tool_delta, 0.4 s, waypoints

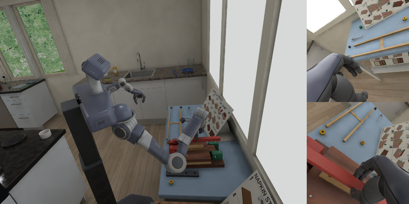R 184 732 897, -3 98 -18, 7 18 98, 19, tips 15 30 124, 23 64 125, 6 64 125, -10 42 56, -22 42 51. L -206 643 1369, 0 100 0, -94 0 -34, 42, tips 15 -18 124, 24 -75 125, 7 -76 125, -10 -40 66, -22 -39 59. Base. Camera 887, -6 43 90, 99 13 0

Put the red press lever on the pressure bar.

R500501508500500500485t504528489i499484495m500486494r500500500l500500500 L500500501t500500500i500500500m500500500r500499499l500500499 B500500501
